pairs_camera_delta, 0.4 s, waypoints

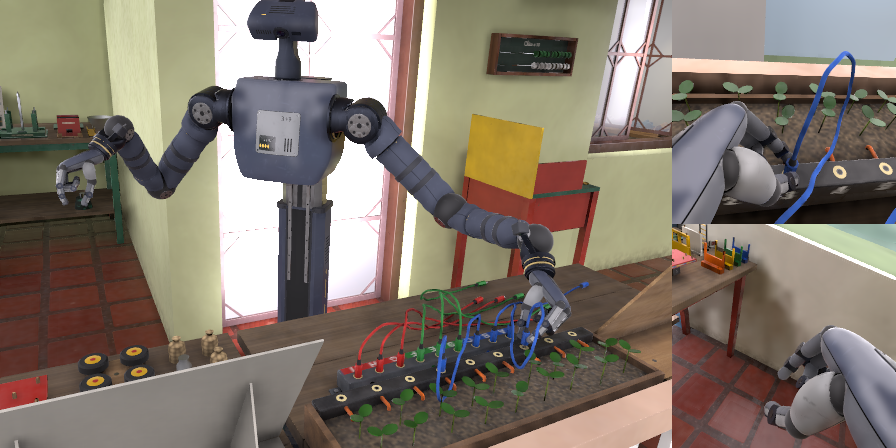R -646 -59 1321, 1 100 -7, -83 -3 -56, 15, tips 15 25 124, 15 68 126, 6 43 74, -10 40 66, -21 39 59. L 369 213 1025, -57 80 -16, -59 -27 76, 2, tips 13 -33 125, 17 -56 126, 7 -45 63, -10 -43 56, -22 -42 51. Base. Camera 611, 4 -95 -32

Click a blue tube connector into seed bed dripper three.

R: position x=+0 y=+0 z=-1 grip=-1 thumb thumb_x=+0 thumb_y=+0 thumb_z=+0 index index_x=+0 index_y=+0 index_z=+0 middle middle_x=+0 middle_y=+0 middle_z=+0 ring ring_x=+0 ring_y=+0 ring_z=-1 little little_x=+0 little_y=+0 little_z=+0 | L: position x=-2 y=+12 z=+6 rotation rx=-2.0 ry=+0.4 rz=-1.4 grip=-2 thumb thumb_x=+4 thumb_y=-36 thumb_z=-17 index index_x=+6 index_y=+34 index_z=-19 middle middle_x=+0 middle_y=+0 middle_z=+0 ring ring_x=+0 ring_y=-1 ring_z=+0 little little_x=+0 little_y=+0 little_z=+0
